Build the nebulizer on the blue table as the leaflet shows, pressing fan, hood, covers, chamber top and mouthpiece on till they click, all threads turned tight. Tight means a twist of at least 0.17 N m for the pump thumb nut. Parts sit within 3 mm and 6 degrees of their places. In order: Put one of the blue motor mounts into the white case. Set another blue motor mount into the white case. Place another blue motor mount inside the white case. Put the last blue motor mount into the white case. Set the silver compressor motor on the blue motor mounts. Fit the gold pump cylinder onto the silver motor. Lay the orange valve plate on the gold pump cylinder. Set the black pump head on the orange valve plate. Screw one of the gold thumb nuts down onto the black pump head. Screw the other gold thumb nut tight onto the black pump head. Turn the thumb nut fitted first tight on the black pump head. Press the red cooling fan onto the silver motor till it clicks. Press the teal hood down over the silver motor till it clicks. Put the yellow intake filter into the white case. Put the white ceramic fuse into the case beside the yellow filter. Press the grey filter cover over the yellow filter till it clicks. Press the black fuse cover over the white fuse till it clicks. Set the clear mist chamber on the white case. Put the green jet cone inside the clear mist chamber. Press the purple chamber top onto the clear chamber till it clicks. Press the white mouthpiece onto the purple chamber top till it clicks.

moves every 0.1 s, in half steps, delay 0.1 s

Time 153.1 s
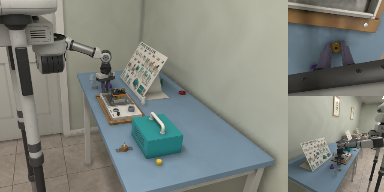C524 R451660613500600500425500433022e368575592

hold
hold
hold
R502488499
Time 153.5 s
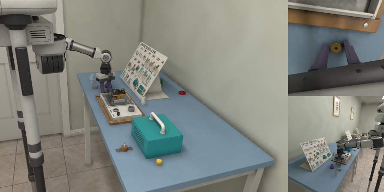C524 R451661613500600500425500433036e368575592

R500474500500500500507
R500462500
R497460499
R498472501
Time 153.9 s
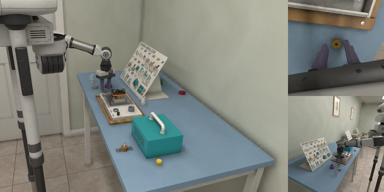C524 R451654613500600500425500433043e367571591

hold
R500500500
hold
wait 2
R500518500
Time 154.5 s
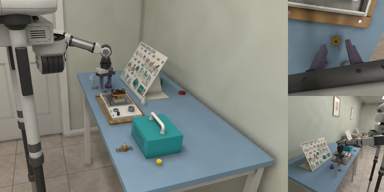C524 R451652613500600500425500433043e367570591

R500536500
R501538502500502500500
R501528502
R500516500
